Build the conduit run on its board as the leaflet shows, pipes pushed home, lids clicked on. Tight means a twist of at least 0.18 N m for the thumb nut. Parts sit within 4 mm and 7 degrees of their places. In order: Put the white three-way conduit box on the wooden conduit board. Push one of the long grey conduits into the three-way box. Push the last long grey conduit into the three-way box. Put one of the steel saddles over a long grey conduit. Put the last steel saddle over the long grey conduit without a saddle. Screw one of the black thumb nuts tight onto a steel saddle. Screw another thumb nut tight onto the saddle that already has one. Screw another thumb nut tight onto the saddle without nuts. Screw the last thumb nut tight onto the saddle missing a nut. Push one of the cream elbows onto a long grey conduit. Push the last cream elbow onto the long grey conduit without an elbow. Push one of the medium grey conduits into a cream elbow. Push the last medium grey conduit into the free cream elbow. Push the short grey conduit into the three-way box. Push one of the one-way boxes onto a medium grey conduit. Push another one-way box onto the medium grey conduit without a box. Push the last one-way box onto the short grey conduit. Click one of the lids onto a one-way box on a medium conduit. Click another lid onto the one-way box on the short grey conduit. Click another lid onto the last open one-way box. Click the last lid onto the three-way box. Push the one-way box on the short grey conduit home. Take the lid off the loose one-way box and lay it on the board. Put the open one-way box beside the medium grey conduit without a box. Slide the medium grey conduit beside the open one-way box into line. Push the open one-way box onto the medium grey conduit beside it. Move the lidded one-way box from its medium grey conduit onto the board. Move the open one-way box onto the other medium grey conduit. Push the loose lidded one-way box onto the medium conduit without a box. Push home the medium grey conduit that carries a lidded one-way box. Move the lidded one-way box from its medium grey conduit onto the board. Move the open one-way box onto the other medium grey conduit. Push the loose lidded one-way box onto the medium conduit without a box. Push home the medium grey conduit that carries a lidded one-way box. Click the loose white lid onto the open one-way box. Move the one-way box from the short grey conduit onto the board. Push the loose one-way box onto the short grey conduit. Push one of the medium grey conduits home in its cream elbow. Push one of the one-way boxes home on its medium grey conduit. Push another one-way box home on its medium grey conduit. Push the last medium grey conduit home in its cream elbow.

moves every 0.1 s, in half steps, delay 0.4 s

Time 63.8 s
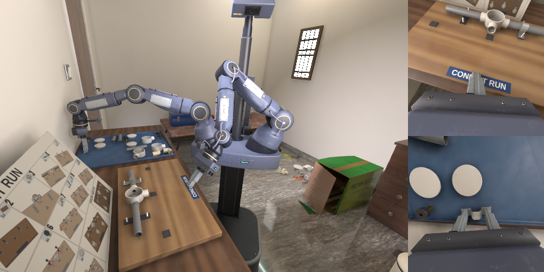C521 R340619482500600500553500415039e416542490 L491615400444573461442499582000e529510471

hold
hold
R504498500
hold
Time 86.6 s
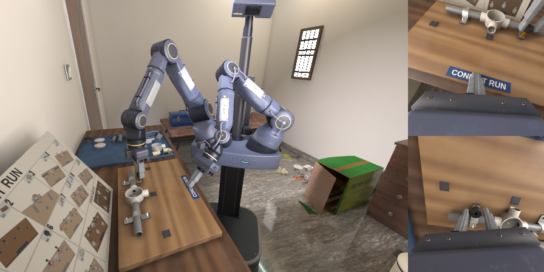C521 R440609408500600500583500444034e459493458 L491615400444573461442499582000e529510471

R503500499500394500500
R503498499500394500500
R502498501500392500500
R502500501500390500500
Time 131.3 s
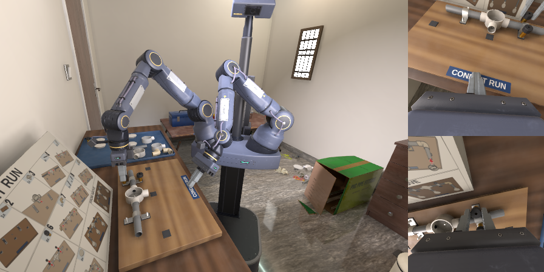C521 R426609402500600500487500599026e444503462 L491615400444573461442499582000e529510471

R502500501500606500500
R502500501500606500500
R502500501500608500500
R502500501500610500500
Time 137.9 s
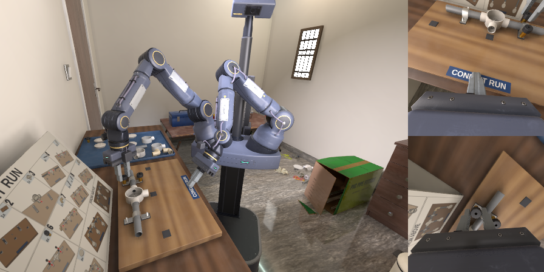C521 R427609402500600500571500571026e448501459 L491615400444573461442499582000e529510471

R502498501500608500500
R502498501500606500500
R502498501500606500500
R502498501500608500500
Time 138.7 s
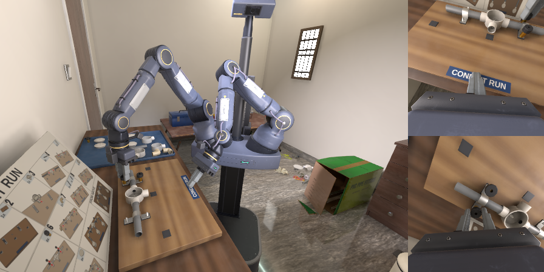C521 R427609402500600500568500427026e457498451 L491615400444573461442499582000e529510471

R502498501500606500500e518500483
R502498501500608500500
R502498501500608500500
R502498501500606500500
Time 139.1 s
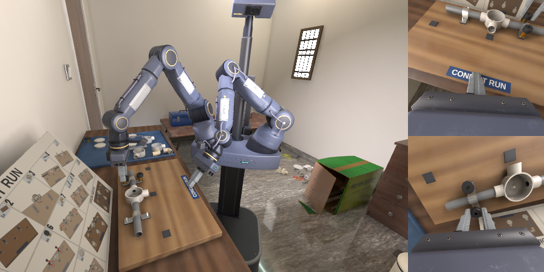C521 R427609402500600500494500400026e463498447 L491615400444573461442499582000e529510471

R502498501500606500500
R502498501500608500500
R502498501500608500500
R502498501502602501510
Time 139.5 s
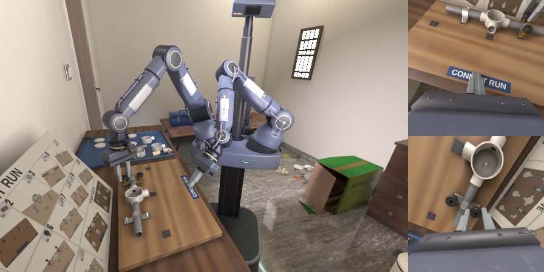C521 R427609402500600500424500435026e468498443 L491615400444573461442499582000e529510471

R502498501502576501508
R502498501500542500500
R502498501500518500500
hold
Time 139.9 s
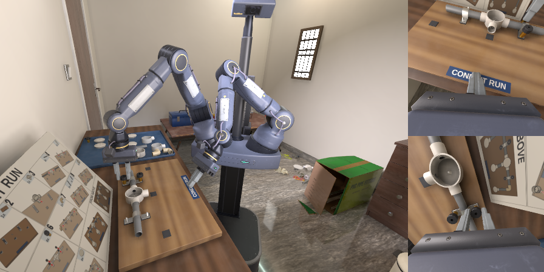C521 R427609402500600500400500500026e475500437 L491615400444573461442499582000e529510471

hold
hold
hold
hold
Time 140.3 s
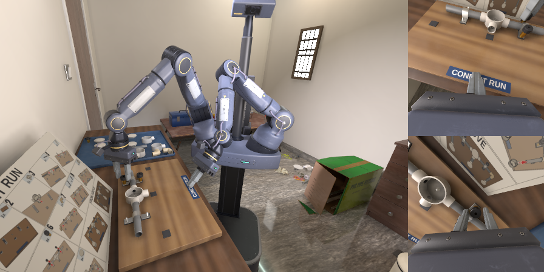C521 R427609402500600500404500529034e476500436 L491615400444573461442499582000e529510471

R502500501499454502500
R502500501499410502500
R501498503500396500500
R502498501500392500500
R502498501500390500500
R502498501500392500500
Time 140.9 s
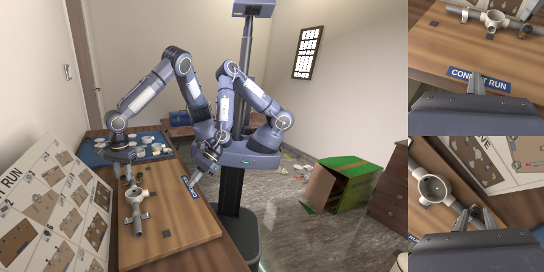C521 R427610402500600500400500506034e474499438 L491615400444573461442499582000e529510471

R502498501500392500500
R502498501500394500500
R502498501500392500500
R502498501500394500500
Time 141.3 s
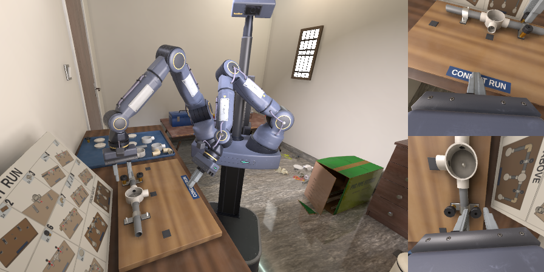C521 R427610402500600500427500432034e467498443 L491615400444573461442499582000e529510471

R502498501500392500500
R502498501500390500500
R502498501499390502500
R502500501499392502500
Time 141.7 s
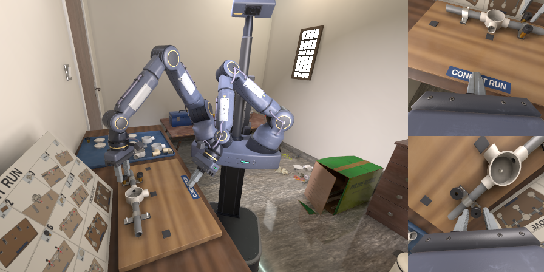C521 R426609402500600500497500400034e461498448 L491615400444573461442499582000e529510471

R502500501502394501500
R502498501502394501500
R502498501500390500500
R504498502500392500500
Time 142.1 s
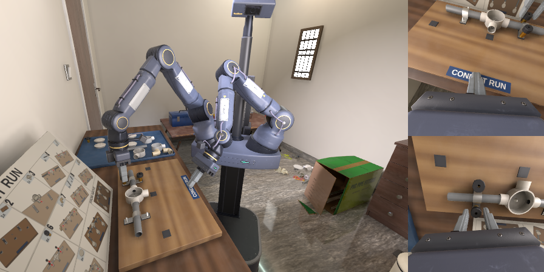C521 R426609402500600499572500430034e456498453 L491615400444573461442499582000e529510471

R504498502500392500500
R502500501500394500500
R502500501500392500500
R502498501500394500500
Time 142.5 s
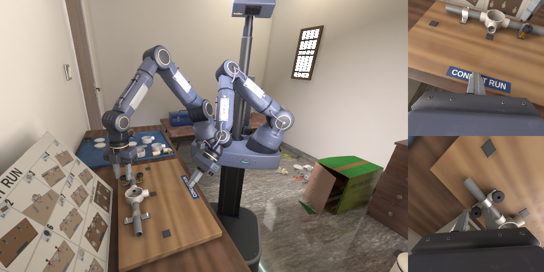C521 R426609402500600500599500514034e451500456 L491615400444573461442499582000e529510471

R502498501500394500500
R502500501499394502500
R502500501499394502500
R502498501500398500489
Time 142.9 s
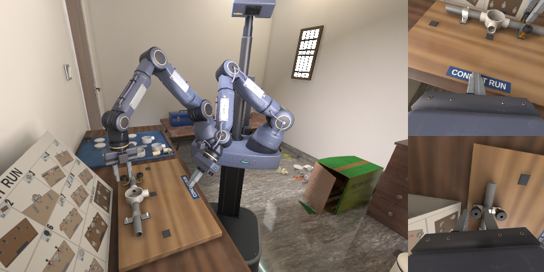C521 R427609402500600500559500581034e447502460 L491615400444573461442499582000e529510471

R503498499500426500500
R503498499500464500500
R502498501500528500500
R502498501500580500494
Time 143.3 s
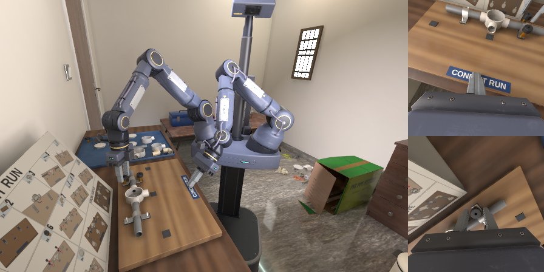C521 R426610402500600499493501600034e443504463 L491615400444573461442499582000e529510471

R502498501500604500500
R502498501500606500500
R502498501500608500500
R502498501500610500500
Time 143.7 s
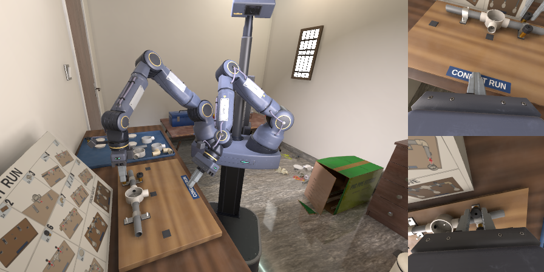C521 R426609402500600500487500599026e443503462 L491615400444573461442499582000e529510471

R502498501500606500500
R502498501500608500500
R502498501500606500500
R502498501500608500500
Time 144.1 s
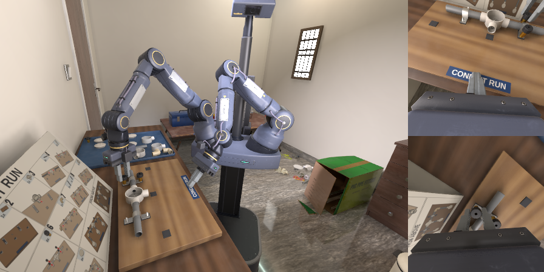C521 R426609402500600499562501578026e448501459 L491615400444573461442499582000e529510471

R502498501500608500500
R502498501500608500500
R502498501500608500500
R502498501500608500500
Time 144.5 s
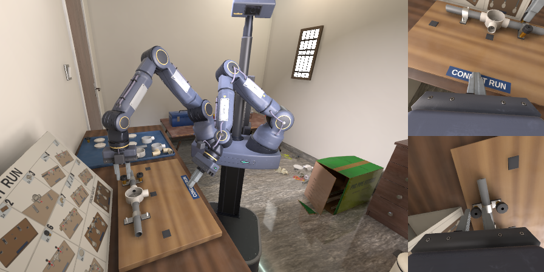C521 R427610402500600499600500498026e452499455 L491615400444573461442499582000e529510471

R502498501500608500500
R500498500500608500500
R500498500500606500500
R500498500500608500500e519500485
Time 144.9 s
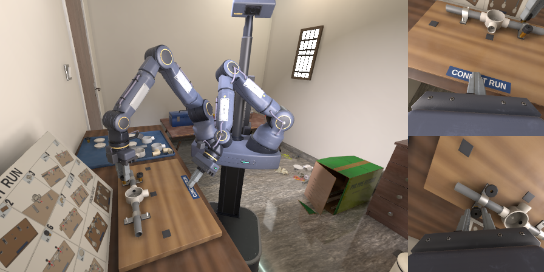C521 R427610402499600500575500434026e457498451 L491615400444573461442499582000e529510471

R500498500500608500500
R502498501499608502500
R502498501499608502500
R501498503500606500500
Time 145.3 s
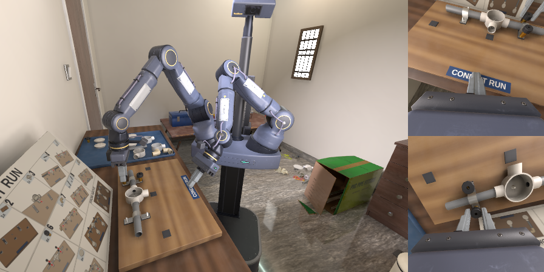C521 R427610402500600500504500400026e462498447 L491615400444573461442499582000e529510471

R501498503500606500500
R501498503500608500500
R501498503500610500500
R501498503500602500510
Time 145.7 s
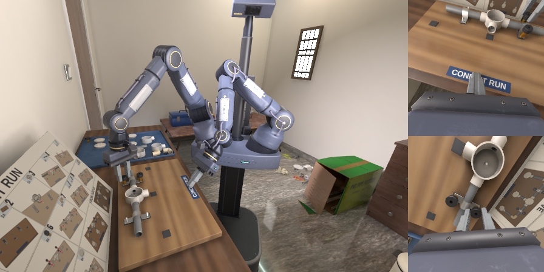C521 R427610402500600500424500435026e468498443 L491615400444573461442499582000e529510471

R501498503502576501508
R502498501502542501500
R502500501500518500500
R504500502
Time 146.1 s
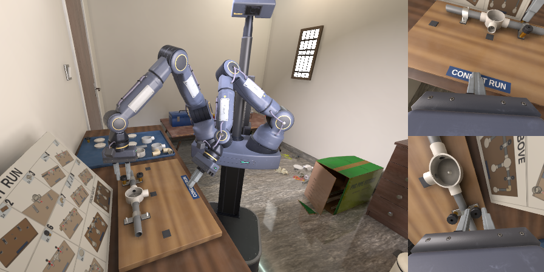C521 R427610402500600499400500500026e474500437 L491615400444573461442499582000e529510471

hold
hold
hold
hold
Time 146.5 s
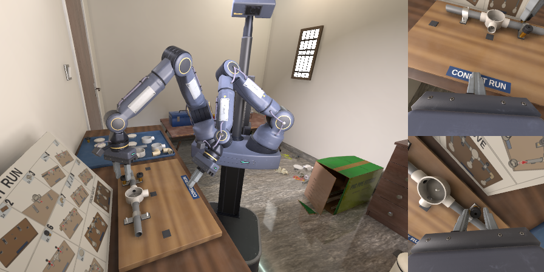C521 R426610402500600500404500529034e476500436 L491615400444573461442499582000e529510471

R502498501500454500500
R502498501500410500500
R500498500500394500500
R502498501500394500500
R502498501500392500500
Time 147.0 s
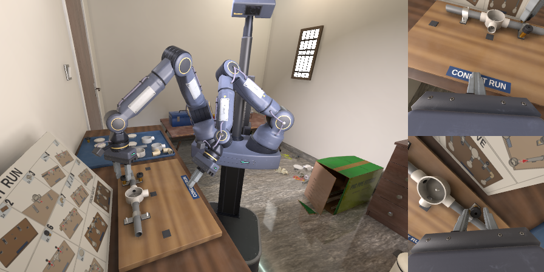C521 R427610402500600500401500515034e475500437 L491615400444573461442499582000e529510471

R502498501500392500500
R502498501500394500500
R502498501500394500500
R502500501500392500500
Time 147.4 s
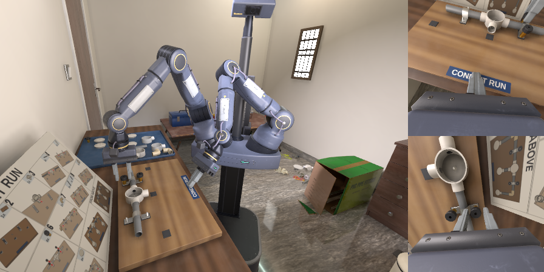C521 R426610402500600500420500440034e468498442 L491615400444573461442499582000e529510471

R502498501500392500500
R504498502500392500500
R504498502500392500500
R502500501500394500500
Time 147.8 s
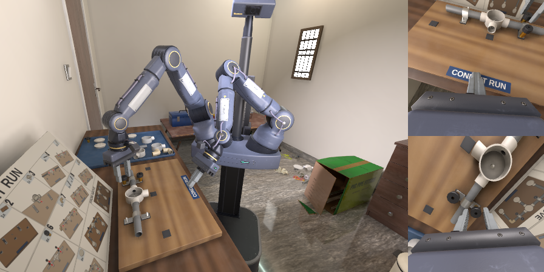C521 R426610402500600500478500402034e462498447 L491615400444573461442499582000e529510471

R502500501500394500500
R502498501500394500500
R502498501500392500500
R502498501500394500500
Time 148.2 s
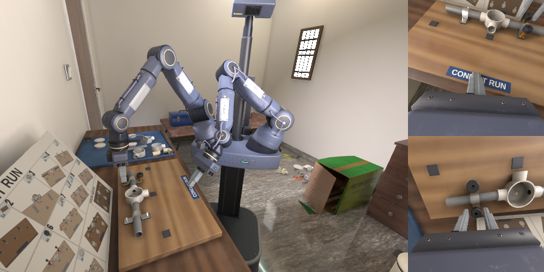C521 R427610402500600500564500423034e457498451 L491615400444573461442499582000e529510471

R502498501500392500500
R502498501500392500500
R502500501500392500500
R502500501500390500500
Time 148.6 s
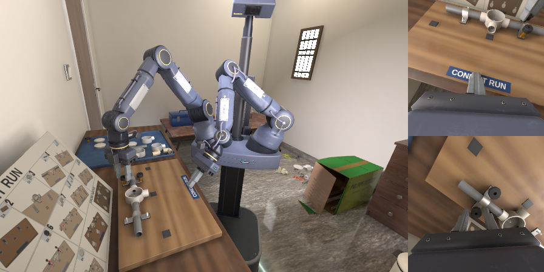C521 R427610402500600500599500483034e452500455 L491615400444573461442499582000e529510471

R502498501500394500500
R502498501499392502500
R502498501499396502500
R502498501500392500500
